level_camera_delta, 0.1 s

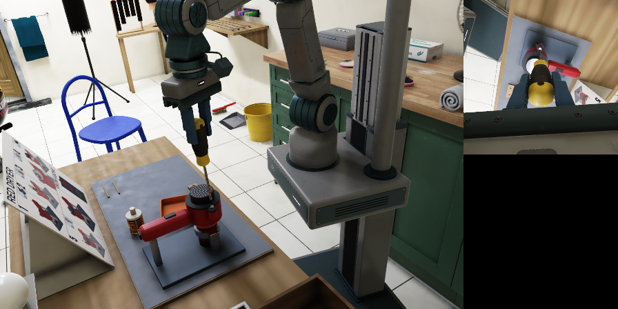R -93 312 671, 0 100 1, -62 1 -79, 32. Base. Camera 647, -4 48 88, 100 9 0

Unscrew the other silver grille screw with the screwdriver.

R502499502500563501491 B500500500
